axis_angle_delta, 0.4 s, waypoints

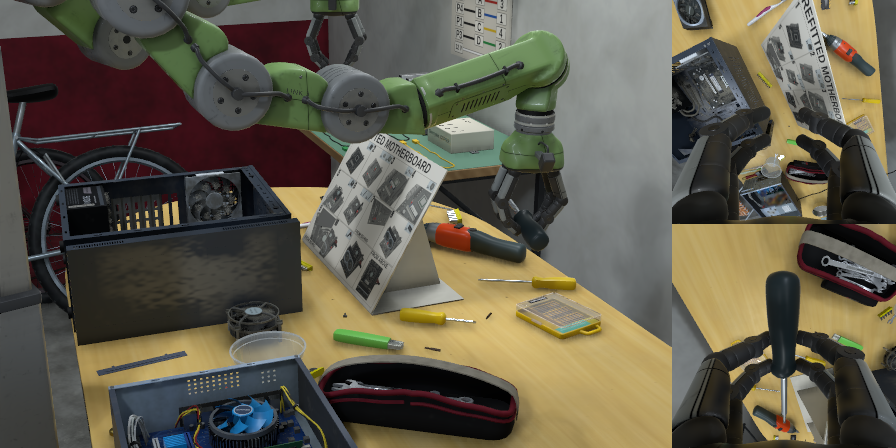R 643 -329 255, -2 3 -100, -88 48 3, 20, tips 18 -18 146, 18 19 145, -18 19 145, -18 -19 146. L 659 211 433, 0 0 -100, 76 -65 0, 30, tips 18 23 147, 18 -23 146, -18 -23 147, -18 23 147. Base. Camera -385 -1315 759, 53 78 -34, 82 -57 -2

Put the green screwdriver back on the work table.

right position: 0.4 -4.1 -0.7; rotation: -0.27 -0.17 0.95 6.3; gripper: 0.5; thumb: 0.0 2.5 -1.2; index: 0.1 -3.5 -1.9; middle: 0.1 -3.5 -1.8; ring: 0.1 3.5 -1.9
left position: 0.0 -0.2 -0.1; rotation: 0.09 -0.95 -0.29 0.3; gripper: 3.1; thumb: 0.0 0.1 0.0; index: 0.0 -0.1 0.1; middle: 0.0 0.0 0.0; ring: 0.0 0.1 0.1
base: 0.0 0.0 0.0
